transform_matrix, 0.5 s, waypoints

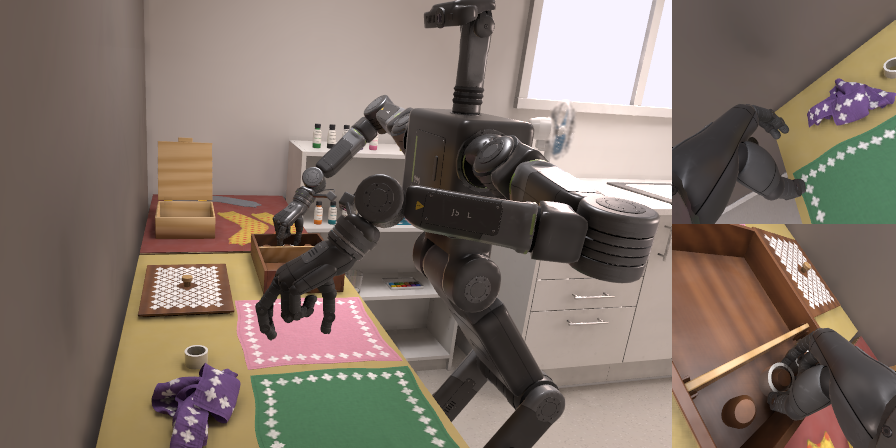R 285 -460 40, 0 0 -100, 87 50 0, 24, tips 15 21 124, 15 75 125, 7 45 63, -10 42 56, -22 42 51. L 429 394 213, 1 1 -100, -100 0 -1, 67, tips 15 -6 125, 24 -87 126, 7 -88 126, -10 -40 66, -21 -39 59. Base. Camera 589 1107 587, -26 -92 -28, -96 25 7
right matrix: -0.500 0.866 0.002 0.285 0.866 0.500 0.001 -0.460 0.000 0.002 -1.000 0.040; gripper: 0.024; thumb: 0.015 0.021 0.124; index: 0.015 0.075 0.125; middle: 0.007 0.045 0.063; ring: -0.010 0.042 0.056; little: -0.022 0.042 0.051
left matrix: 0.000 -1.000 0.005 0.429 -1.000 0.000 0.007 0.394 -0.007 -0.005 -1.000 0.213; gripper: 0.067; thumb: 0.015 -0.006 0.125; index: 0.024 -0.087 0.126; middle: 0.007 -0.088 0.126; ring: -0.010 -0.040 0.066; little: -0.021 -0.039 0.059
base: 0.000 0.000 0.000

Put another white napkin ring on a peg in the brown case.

right matrix: -0.500 0.866 0.003 0.285 0.866 0.500 0.001 -0.461 0.000 0.003 -1.000 0.040; gripper: 0.030; thumb: 0.015 0.017 0.125; index: 0.015 0.078 0.126
left matrix: 0.000 -1.000 0.004 0.429 -1.000 0.000 0.007 0.394 -0.007 -0.004 -1.000 0.213; index: 0.024 -0.088 0.126; ring: -0.010 -0.040 0.065
